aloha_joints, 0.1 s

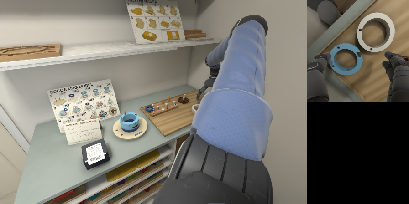R joints 4 114 -68 62 -42 52 50, 184 -1157 92, -2 9 -100, 96 29 1, 147, tips 0 -86 177, 15 84 178, -15 84 178. Torso joints 726. Base. Head -60 32. Camera 97 -89 664, 43 -73 -53, -86 -51 0
[0.070, 1.984, -1.185, 1.078, -0.729, 0.902, 0.872, 0.97, 0.000, -0.086, 0.177, 0.015, 0.084, 0.178, -0.015, 0.084, 0.178, 0.726, 0.000, 0.000, 0.000, -1.040, 0.553]

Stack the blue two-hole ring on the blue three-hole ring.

[0.027, 1.916, -1.204, 0.949, -0.711, 0.956, 0.837, 0.97, 0.000, -0.085, 0.177, 0.015, 0.084, 0.178, -0.015, 0.084, 0.178, 0.726, 0.000, 0.000, 0.000, -1.040, 0.553]
